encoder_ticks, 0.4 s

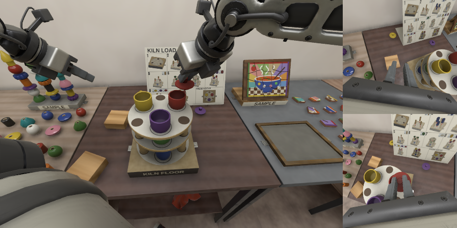R joints 112 -1 -93 85 -86 55 31, 433 197 291, 30 53 -79, 87 -50 0, 15. L joints 121 122 -86 131 -91 84 11, 301 468 276, 64 3 -77, 5 -100 0, 19. Torso joints 374. Base. Head 32 43. Camera 111 44 473, 63 39 -68, 53 -85 0
3319,2040,988,3018,1065,2677,2401,15,3423,3437,1064,3537,1013,3002,2176,19,374,0,0,2048,2410,2532

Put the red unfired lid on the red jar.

3330,2007,968,3020,1057,2654,2441,9,3424,3436,1065,3536,1014,3004,2177,19,373,0,0,2048,2410,2530
